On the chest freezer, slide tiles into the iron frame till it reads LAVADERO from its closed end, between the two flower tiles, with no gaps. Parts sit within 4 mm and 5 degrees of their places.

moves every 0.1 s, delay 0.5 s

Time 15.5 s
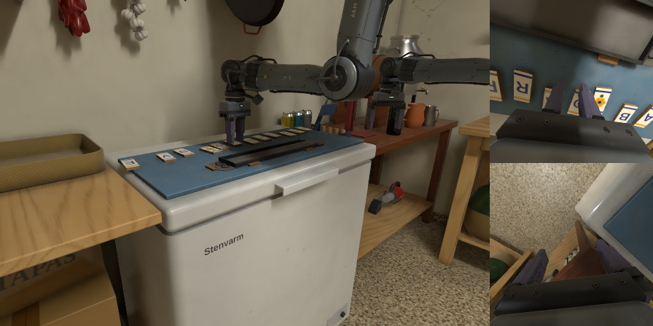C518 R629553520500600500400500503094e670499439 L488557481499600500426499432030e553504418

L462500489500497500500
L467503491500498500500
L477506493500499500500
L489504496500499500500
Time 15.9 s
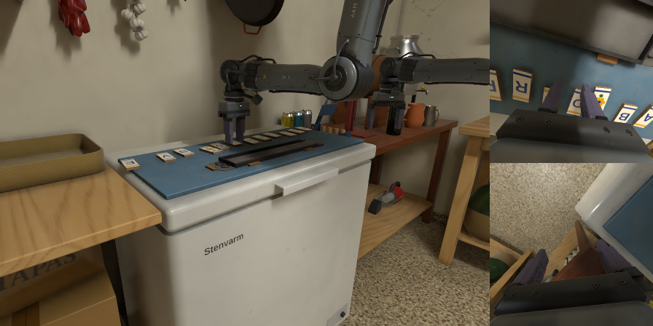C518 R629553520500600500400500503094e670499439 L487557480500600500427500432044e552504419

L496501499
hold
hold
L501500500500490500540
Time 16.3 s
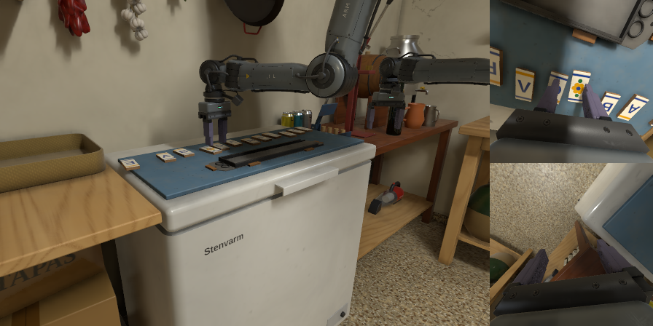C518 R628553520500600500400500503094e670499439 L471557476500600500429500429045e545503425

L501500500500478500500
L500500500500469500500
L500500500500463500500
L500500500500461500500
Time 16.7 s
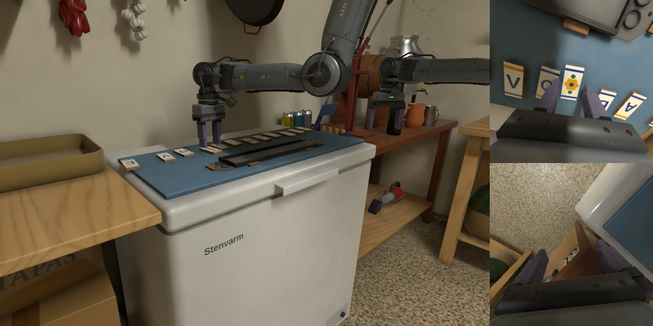C518 R628553520500600500400500503094e670499439 L468558475500600500430500429045e544502426

L500500500500460500500
L499500500500460500500
L500500500500461500500
L500500500499461500500
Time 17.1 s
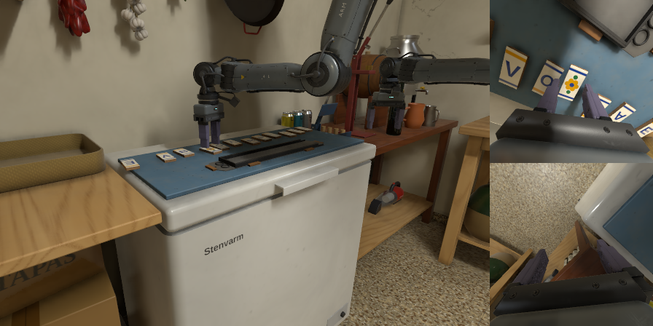C518 R628553520500600500400500503094e670499439 L469558475500600500454500411045e543502426

L500500500499462500500
L499500500500469500500
L500501500500478500500
L500501500500488500500
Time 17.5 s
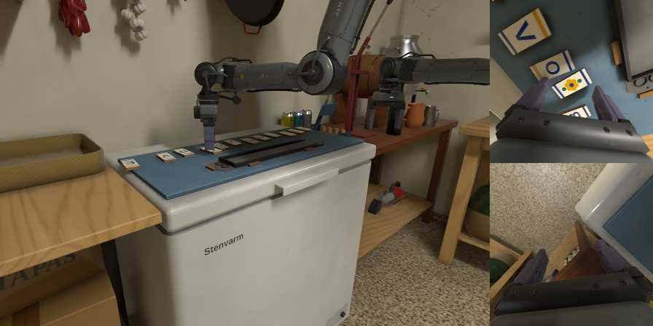C518 R628553520500600500400500503094e670499439 L468558475500600500514500401085e541502427

L500501500
L500503500
L501505500
L501505500
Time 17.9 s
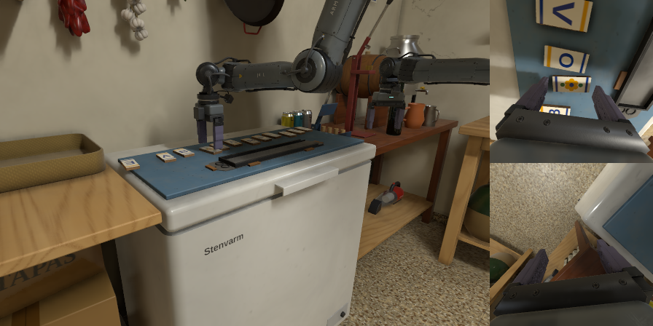C518 R628553520500600500400500503094e670499439 L468558475500600500564500423085e538501429

L500505500
L500506500
L500506501500500500485
L500504500
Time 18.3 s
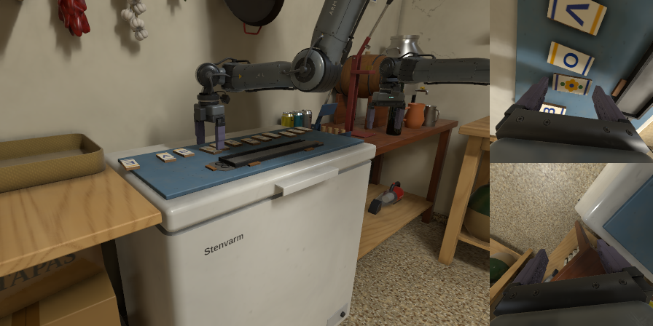C518 R628553520500600500400500503094e670499439 L468559475500600500572500430085e538500430

hold
hold
L500500500
hold
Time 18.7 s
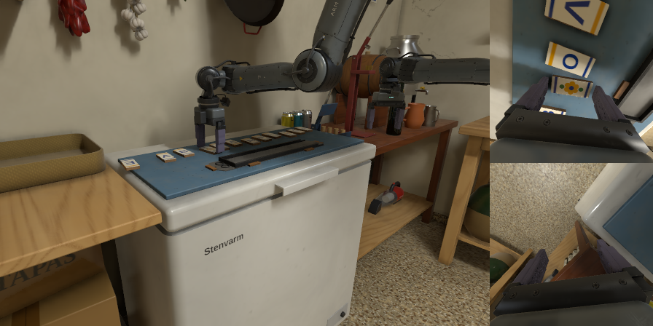C518 R628553520500600500400500503094e670499439 L469562475500600500572500430085e539501432

L500498500
L499488500
L498480500500501500500
L491489502500506500500
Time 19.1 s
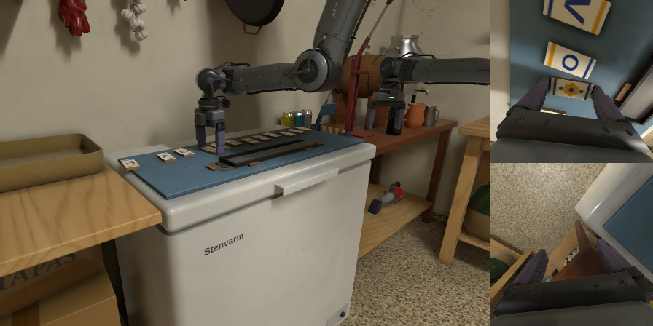C518 R628553520500600500400500503094e670499439 L469563475500600500572500430075e540500433

L486503504500511499500
L490506505500509500500
hold
hold
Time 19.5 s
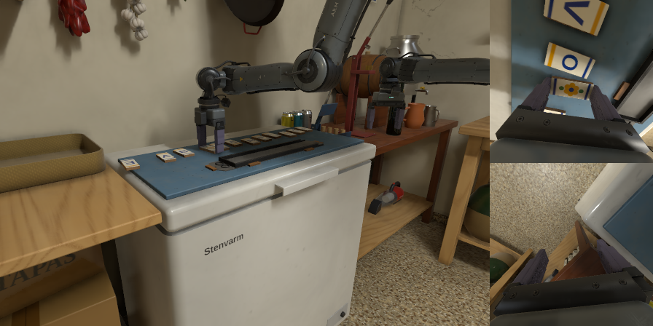C518 R629553520500600500400500503094e670499439 L469560475500600500572500430074e539501431

hold
L500505500
L500509500501500499500
L501509500
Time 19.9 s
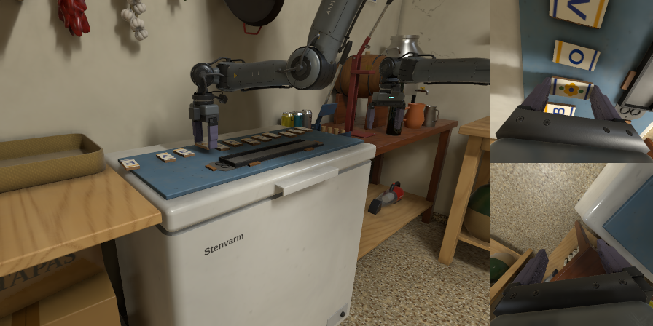C518 R628553520500600500400500503094e670499439 L464559477500600500563500422074e536499433

L500506500500500500510
L499502500500500501509
L499500500
L500500500500500500500
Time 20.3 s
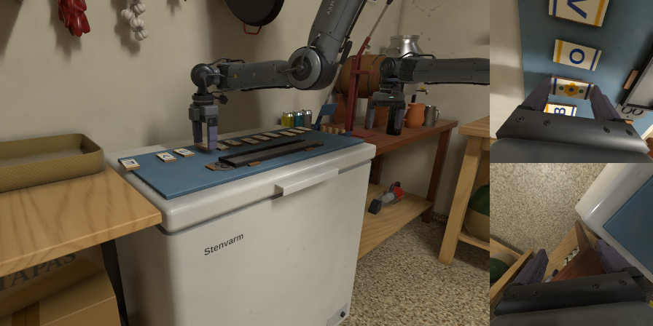C518 R628553520500600500400500503094e670499439 L464560476500600499563500422074e536499433

hold
hold
L500498500
L500490500
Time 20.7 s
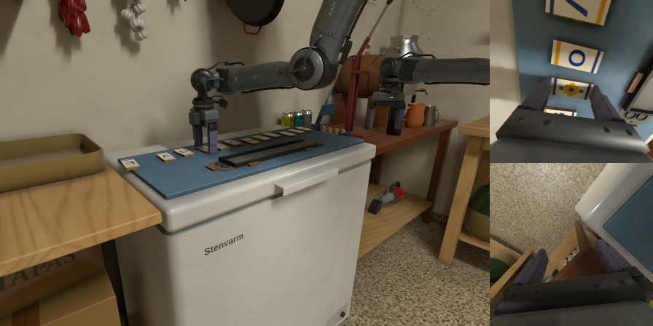C518 R628553520500600500400500503094e670499439 L464563476500600500563500422074e538499435

L499483500500501500500
L499487500500510500500
L501496500500521500462
L502501500500530500500
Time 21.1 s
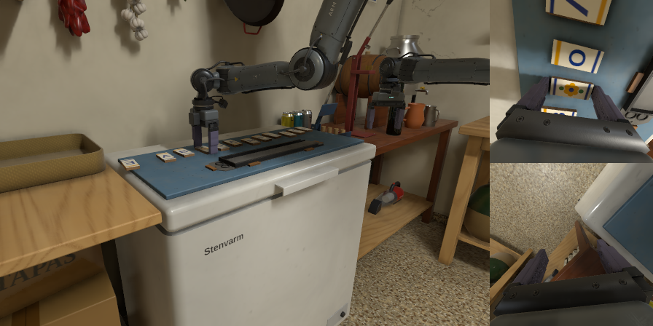C518 R628553520500600500400500503094e670499439 L464563477500600500563500422083e538499435

L501502500500537499500
L499501500500540500500
L499500500500540500500
L501501499500539500500
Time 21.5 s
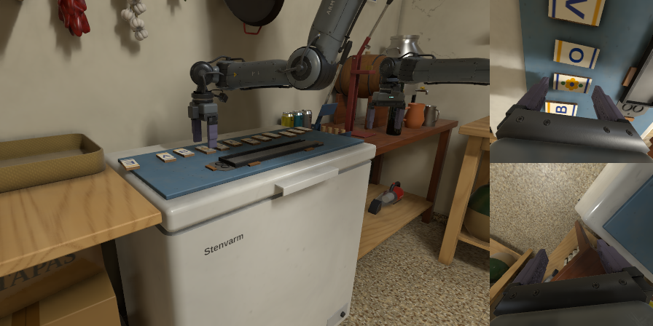C518 R628553520500600500400500503094e670499439 L464557477500600500558500418083e536499432

L500501499500539500500
L500501500500540500500
L500500500500538500500
L500500500500531500500
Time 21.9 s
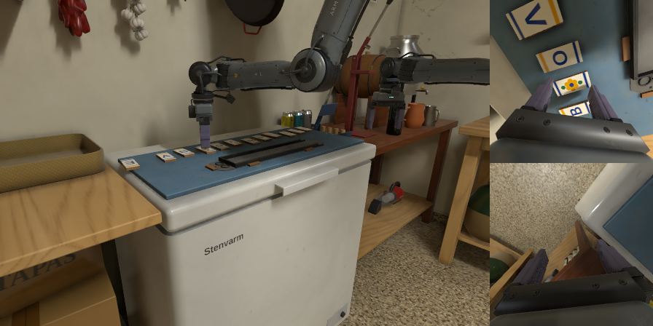C518 R628553520500600500400500503094e670499439 L464558477500600500508500400060e538500430

L500500500500522500500
L500500501501511500500
hold
L500500500500500500500
